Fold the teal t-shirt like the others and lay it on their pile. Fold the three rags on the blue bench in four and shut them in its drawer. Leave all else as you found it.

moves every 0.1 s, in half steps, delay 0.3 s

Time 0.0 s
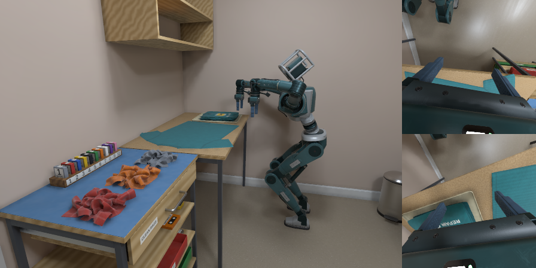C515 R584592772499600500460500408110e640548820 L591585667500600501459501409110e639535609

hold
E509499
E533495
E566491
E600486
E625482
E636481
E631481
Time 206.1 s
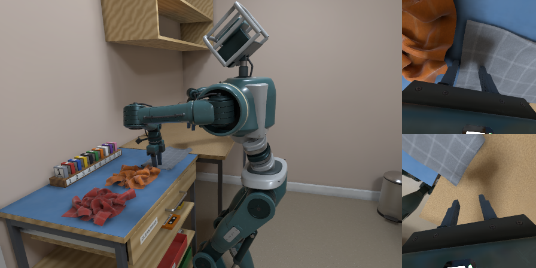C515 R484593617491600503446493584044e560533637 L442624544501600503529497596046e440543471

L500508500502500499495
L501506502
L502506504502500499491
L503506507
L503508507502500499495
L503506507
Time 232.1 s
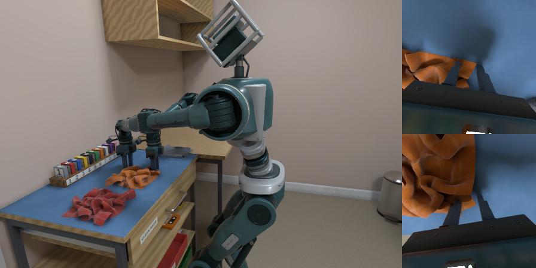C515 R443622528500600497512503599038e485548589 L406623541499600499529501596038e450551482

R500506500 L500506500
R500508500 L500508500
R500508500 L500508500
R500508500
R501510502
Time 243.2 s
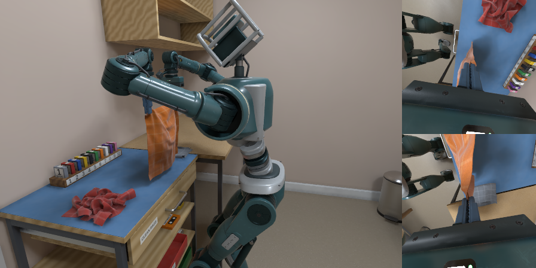C515 R466544553500600500405500532003e510510610 L446545495500600500405500532002e446505421

hold
hold
hold
hold
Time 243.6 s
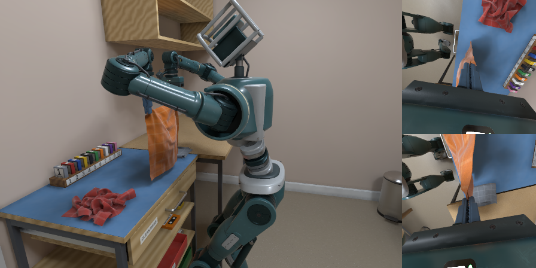C515 R466544553500600500405500532003e510510610 L446545495500600500405500532002e446505421

hold
hold
hold
R502500499 L502500499
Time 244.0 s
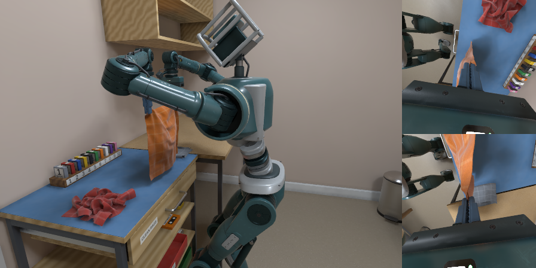C515 R466544553500600500405500532003e510510610 L446545495500600500405500532002e446505421

R511500496 L513500494
R522502491 L525500487
R534502487500498500500 L538502481500498500500
R542504482 L547506476
R548508480499496498500 L552510474499496498500
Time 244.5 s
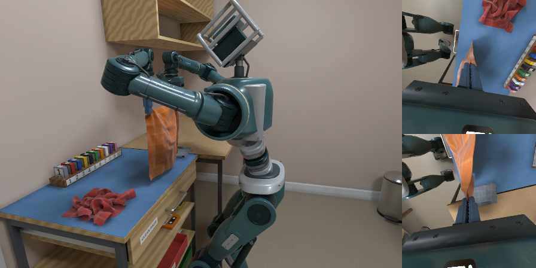C515 R467545553500600500405500532003e510510611 L447545495500600500405500532002e446505420

R550512479 L555514475
R549518484500496500500 L552518478498498501500e509494482
R546522485 L549524482498498501500e508494487
R544536485 L546536485
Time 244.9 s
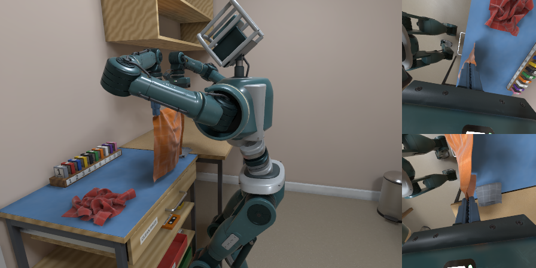C515 R475546549500600500405500530003e512509612 L456546490500600500405500531002e447505416

R538550487 L538550487
R521562493e503520509 L519560494
R502564499e499524509 L502564499
R483554506e494526506 L485554505
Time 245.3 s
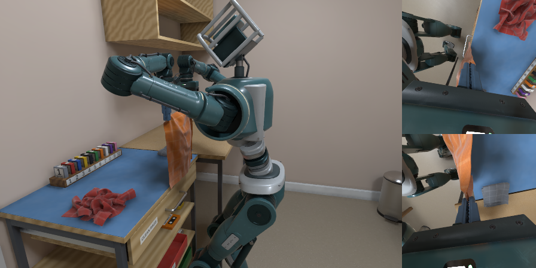C515 R485551546500600501404500529003e514510613 L467551486500600500404500529002e449505413

R470542510e491526503 L470540510
R453526516e489520499 L453524516
R439518520e488514496 L439516518
R435516520501500504500 L435514520501500504500
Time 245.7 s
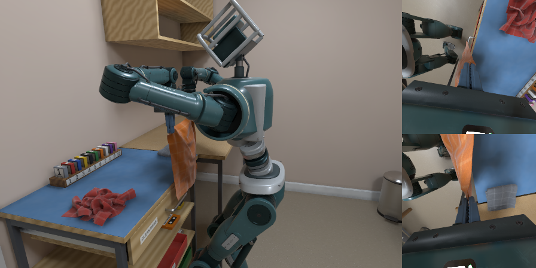C515 R486563545500600500404500529003e514515615 L468564486500600499404500529002e446510413

R439520518502498506500 L439520518502500506500
R442524517503498508500 L442524517503500508500
R445528518503500508500 L444526516503498508500e494510506
R445530518503500508500 L444528516503498508500e494510506
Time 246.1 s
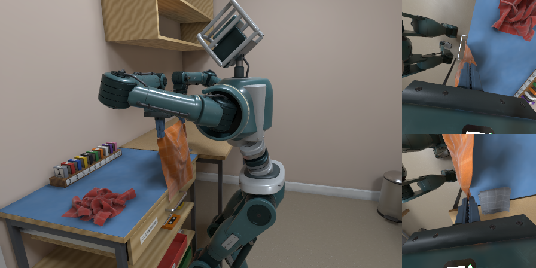C515 R475568549500600500404500529003e511519614 L457568489500600499404500529002e445514414

R445532518503500509500 L445530518503500508500e492514509
R446532516503500509500 L446532516503500509500e492518509
R446532516503500508500 L446532516503500509500e492518509
R448534515503500508500 L448534515503500509500e493516511
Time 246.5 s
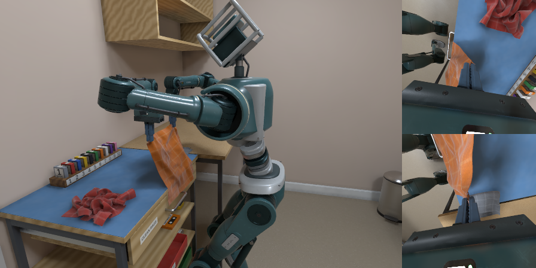C515 R463574553495600502404495528003e508522613 L445574493495600501404495529002e443517416

R449536517503500509500 L449534517503500508500e493514511
R451536516501500510500 L449536517503500508500
R450536515501500510500 L449536517503500509500
R450538515503498509500 L450538515503500509500
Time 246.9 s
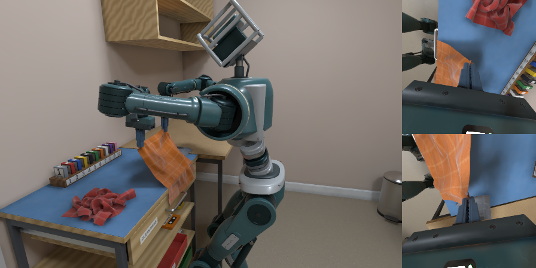C515 R451581556490599504405489528003e505526612 L433581496489599503405488529002e441521419

R450538515503500509500 L448536515503498509500
R451538516503500508500 L448536515505498509500
R449538517503500508500 L448536515503500509500
R449536517503500509500 L448536515503500509500
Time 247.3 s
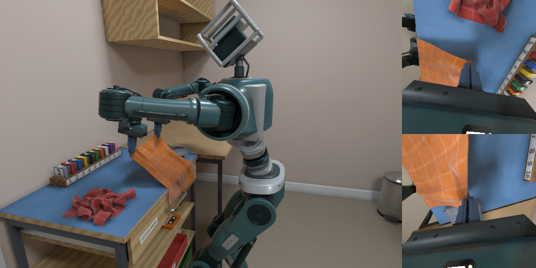C515 R442588559484599505406483528003e502530610 L424588499484599504406483529002e440525422

R448534515504500511500 L449536517503500509500e494516521
R449534517503500509500 L448534515503500509500e496514518
R448534515503500509500 L446534516503500509500e495518523
R448534515504498511500 L446534516503500509500e496520520
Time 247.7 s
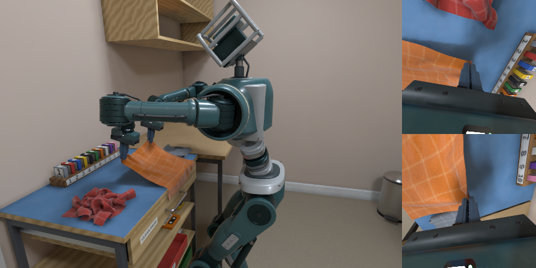C515 R431596562479597507407478528003e499534607 L413595502478597506407477528002e438529426

R448534515504498511500 L446532516504500511500e496520525
R453530516503500509500 L452530514503500509500
R456526515503500508500 L456526513503500508500
R466520511502500506500 L465520509503500508500
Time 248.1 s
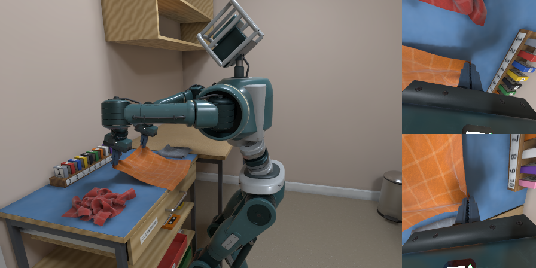C515 R419604566471595509409469527003e495538604 L400604506471595508409470528002e437533431

R477516508502500506500 L475514508
R489506504 L489508504
R496502501 L496502501501500502500
hold
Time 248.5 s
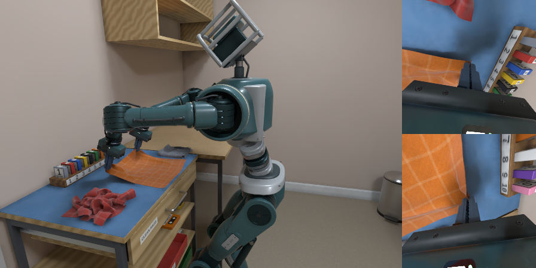C515 R410609569466594510410465526003e492542600 L392609508466594510410465527002e437537435

hold
hold
hold
hold
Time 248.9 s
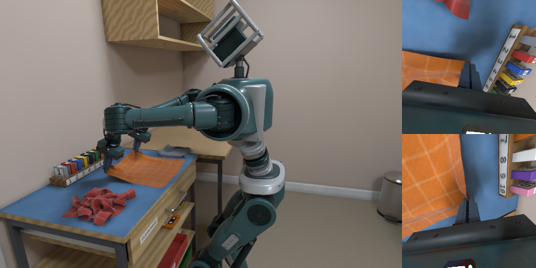C515 R408610569464593511411463526003e491543599 L390610509464593511411463527002e437538436

L497498499
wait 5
R503500508 L493502498
R503502516 L484504495500498500500
R504504520498502501500 L478506492
R506504517 L478504492
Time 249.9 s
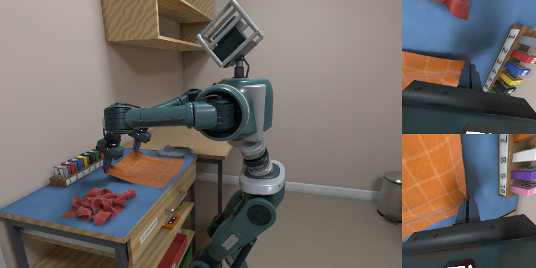C515 R408610569464593511411463526003e491543599 L389610509464593511411463527002e437538436

R504502511 L488502496503500501500
hold
L499502498
hold
